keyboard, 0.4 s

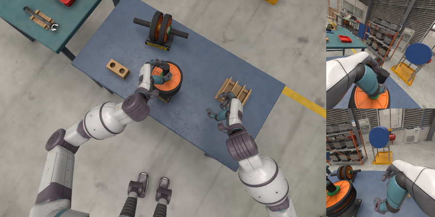R 220 847 180, -47 79 39, 64 0 77, 41, tips 22 16 146, 22 100 148, 8 55 93. L 1 837 332, 70 59 39, 47 3 -88, 30, tips 23 -33 153, 30 -84 155, 6 -84 155. Camera 1154, -1 98 18, 100 1 0

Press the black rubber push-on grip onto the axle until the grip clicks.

L> a26 r8 s14 z22 thumb -1 9 0 index 0 -9 0 middle 0 -9 0
